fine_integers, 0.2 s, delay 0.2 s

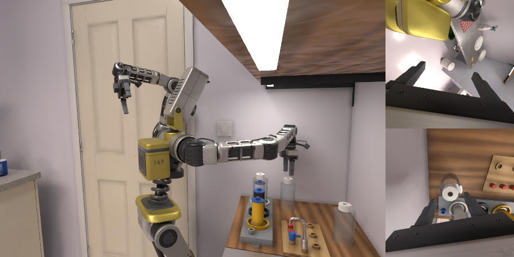R 587 -185 195, 0 0 -100, -40 -92 0, 64. L -170 34 558, 2 -64 -76, -1 -77 64, 110. Base. Camera -388 -1147 586, 41 90 -12, 91 -42 -2
58735,-18483,19532,-30742,6340,31,6430,-17034,3353,55843,24419,-71,318,11000,0,0,0

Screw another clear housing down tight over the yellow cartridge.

58734,-18574,18941,-30818,6346,-18,6430,-17077,3326,55834,24419,-73,314,11000,9,7,3
